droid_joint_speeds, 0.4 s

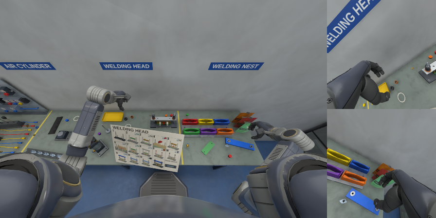R joints 92 23 -41 87 36 -73 -35, 372 -543 194, 1 -1 -100, 97 -26 1, 42, tips 15 19 124, 24 75 125, 6 75 125, -10 40 66, -21 39 60. L joints 55 37 -62 102 25 -81 17, 521 246 284, 0 0 -100, -100 1 0, 52, tips 15 -13 124, 24 -80 126, 7 -80 125, -10 -40 66, -21 -39 60. Torso joints 770. Base. Head 0 54. Camera 105 -1 821, 58 0 -81, 0 -100 0

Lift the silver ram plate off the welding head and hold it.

[-0.07, -0.36, -0.26, 0.53, -0.34, -0.12, 0.33, 0.57, 0.000, 0.000, 0.000, 0.000, 0.000, 0.000, 0.000, 0.000, 0.000, 0.000, 0.000, 0.000, 0.000, 0.000, 0.000, 0.00, 0.00, 0.00, 0.00, 0.00, 0.00, 0.00, 0.46, 0.000, 0.000, 0.000, 0.000, 0.000, 0.000, 0.000, 0.000, 0.000, 0.000, 0.000, 0.000, 0.000, 0.000, 0.000, -0.001, 0.000, 0.000, 0.000, 0.00, 0.00]
